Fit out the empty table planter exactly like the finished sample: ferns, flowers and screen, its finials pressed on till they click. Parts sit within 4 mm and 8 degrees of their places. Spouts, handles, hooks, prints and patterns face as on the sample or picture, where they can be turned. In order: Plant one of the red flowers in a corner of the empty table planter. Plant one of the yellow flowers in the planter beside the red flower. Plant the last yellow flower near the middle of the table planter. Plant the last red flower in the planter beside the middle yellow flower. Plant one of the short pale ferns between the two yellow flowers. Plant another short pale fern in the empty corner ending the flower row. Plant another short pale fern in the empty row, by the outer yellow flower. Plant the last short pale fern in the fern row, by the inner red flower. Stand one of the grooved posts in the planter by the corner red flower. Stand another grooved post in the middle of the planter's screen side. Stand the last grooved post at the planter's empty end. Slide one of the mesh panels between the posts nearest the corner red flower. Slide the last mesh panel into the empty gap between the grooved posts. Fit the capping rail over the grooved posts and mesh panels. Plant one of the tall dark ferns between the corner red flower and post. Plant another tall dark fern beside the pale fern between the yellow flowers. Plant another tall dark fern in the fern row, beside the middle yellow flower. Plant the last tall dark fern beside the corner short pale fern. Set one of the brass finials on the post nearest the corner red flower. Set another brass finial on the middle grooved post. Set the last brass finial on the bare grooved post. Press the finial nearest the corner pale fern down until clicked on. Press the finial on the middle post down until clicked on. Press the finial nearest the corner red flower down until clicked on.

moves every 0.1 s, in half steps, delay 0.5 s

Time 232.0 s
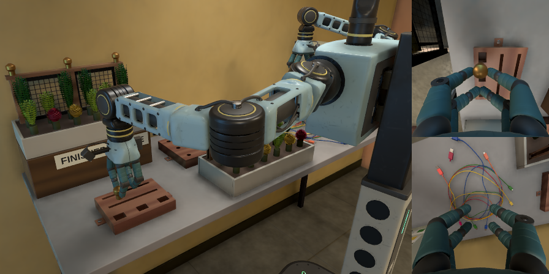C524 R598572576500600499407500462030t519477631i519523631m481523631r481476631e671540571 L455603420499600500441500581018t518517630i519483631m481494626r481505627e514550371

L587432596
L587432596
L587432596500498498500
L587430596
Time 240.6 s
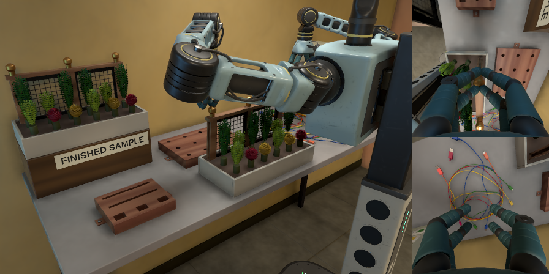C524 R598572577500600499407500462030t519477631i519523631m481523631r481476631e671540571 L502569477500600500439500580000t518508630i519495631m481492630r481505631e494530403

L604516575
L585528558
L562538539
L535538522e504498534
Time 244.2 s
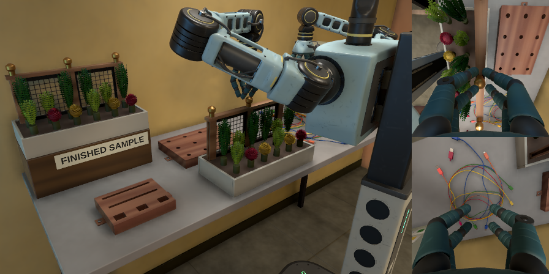C524 R599572577500600499407500462030t519477631i519523631m481523631r481476631e671540571 L532571500499600500439500580004t518510631i519490631m481490631r481515633e494517434

Lt500497500i500502500m500503500r500498500
Lt500495498i500509496m500509496r500491496
Lt500486493i500521488m500522488r500478488
Lt500481489i500529481m500529481r500470480
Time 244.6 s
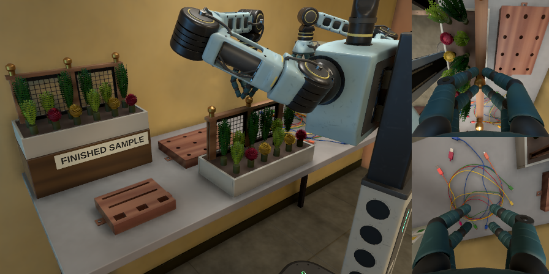C524 R599572577500600499407500462030t519477631i519523631m481523631r481476631e671540571 L532571500499600500439500580001t518509631i519492631m481492631r481508631e494517434

L500504498t500487494i500519489m500520489r500479489
L502512498t500495498i500509496m500510495r500490495
L502518496t501499500i500503499m500503498r500496498
L502522496t500499499i500502498r500497498
L500526496t500499499
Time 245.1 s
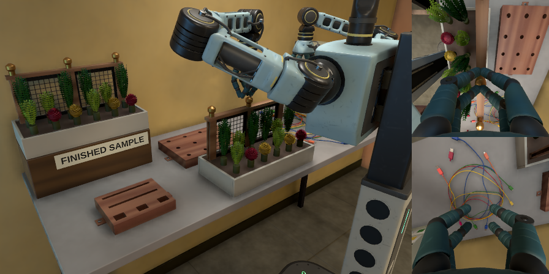C524 R599572577500600499407500462030t519477631i519523631m481523631r481476631e671540571 L533571500500600499439500580000t518506630i519495630m481494631r481505631e494517434

L500532496i500503498m500504499
L498532496m500503499r500497499
hold
Lr500497500
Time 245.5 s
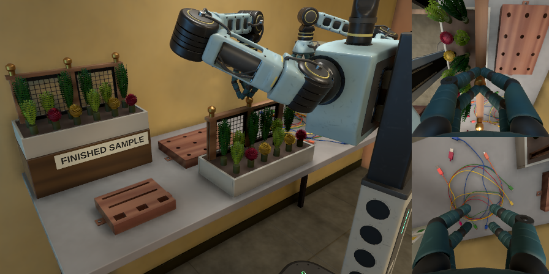C524 R599572577500600499407500462030t519477631i519523631m481523631r481476631e671540571 L533572500500600500439500580000t518507631i519494631m481493631r481505630e494518434

hold
hold
L498512496m500503500
L500492498
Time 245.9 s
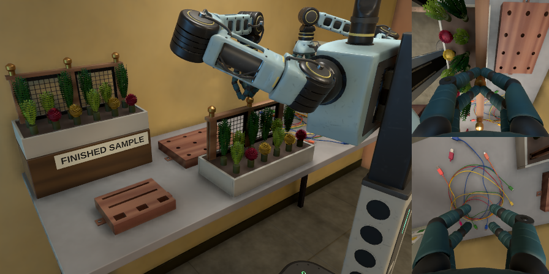C524 R599572576500600499407500462030t519477631i519523631m481523631r481476631e671539571 L533572500501600502439499580000t518507630i519494630m481493629r481506629e494519433

L506472504r500498500
L521454513m500503500r500498500
L552448534
L581456554e542456584
L602474573
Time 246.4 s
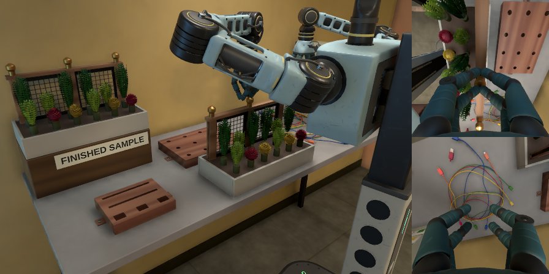C524 R599572577500600499407500462030t519477631i519523631m481523631r481476631e671540571 L533572500501600501439500580000t518507630i519494630m481493629r481506629e494519433

L610490581
L608506579
L601516571
L581526556
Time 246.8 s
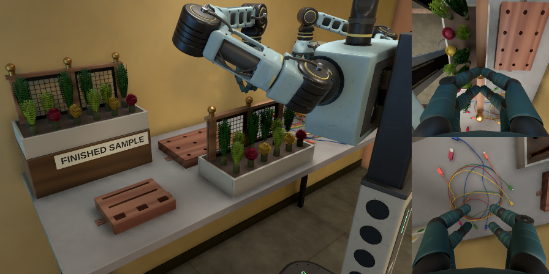C524 R599572576500600499407500462030t519477631i519523631m481523631r481476631e671540571 L539565505500600499440500580000t518507630i519494630m481493630r481506630e498514441

L558534537
L531536521r500496499
L514534507
L504532502
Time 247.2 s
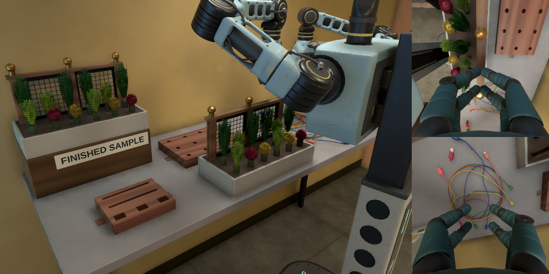C524 R599572577500600499407500462030t519477631i519523631m481523631r481476631e671539571 L557564518499600498440501580000t518507630i519494630m481493630r481506630e509510459

L502530498
L500528496
L500532496
L498532498m500505498
